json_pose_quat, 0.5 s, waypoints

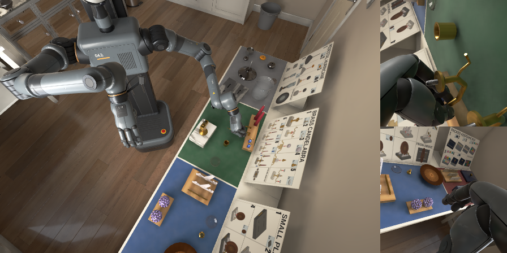R 552 69 369, 0 0 -100, 100 0 0, 96, tips 17 -13 122, 29 106 123, 6 107 125, -18 107 121. L 525 602 44, 30 67 -68, -88 47 7, 3, tips 17 -35 124, 24 -54 125, 6 -54 124, -14 -43 57. Base. Camera 895 209 996, -44 9 -89, 21 98 0
{"right": {"position": [0.552, 0.069, 0.369], "rotation": [0.000, 0.707, 0.707, 0.000], "gripper": 0.096, "thumb": [0.017, -0.013, 0.122], "index": [0.029, 0.106, 0.123], "middle": [0.006, 0.107, 0.125], "ring": [-0.018, 0.107, 0.121]}, "left": {"position": [0.525, 0.602, 0.044], "rotation": [0.327, -0.457, 0.793, 0.235], "gripper": 0.003, "thumb": [0.017, -0.035, 0.124], "index": [0.024, -0.054, 0.125], "middle": [0.006, -0.054, 0.124], "ring": [-0.014, -0.043, 0.057]}, "base": [0.000, 0.000, 0.000]}

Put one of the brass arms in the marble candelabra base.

{"right": {"position": [0.551, 0.069, 0.369]}, "left": {"position": [0.525, 0.602, 0.097], "rotation": [0.331, -0.447, 0.798, 0.231], "gripper": 0.000, "thumb": [0.019, -0.052, 0.118], "index": [0.023, -0.045, 0.121], "middle": [0.006, -0.047, 0.121], "ring": [-0.013, -0.043, 0.058]}}
